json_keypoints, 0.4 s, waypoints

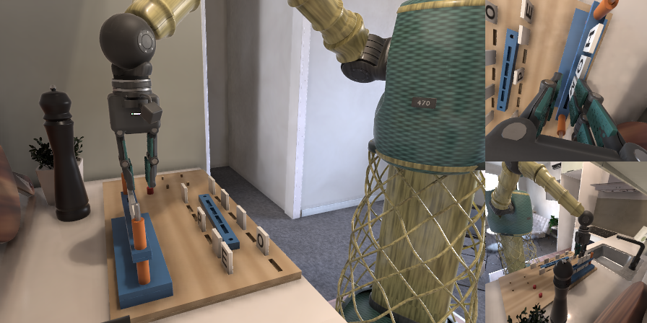R 900 -320 175, 1 -1 -100, 88 -48 1, 23. Base. Camera 1230 186 381, -74 -60 -30, -63 78 0
{"arm": {"points": [899.0, -319.5, 294.8, 880.8, -310.0, 174.6, 919.0, -330.6, 175.1]}, "base": [0.0, 0.0, 0.000]}

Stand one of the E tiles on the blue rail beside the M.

{"arm": {"points": [852.9, -190.0, 233.3, 834.4, -179.9, 113.2, 872.5, -200.6, 113.5]}, "base": [0.1, 0.0, 0.000]}
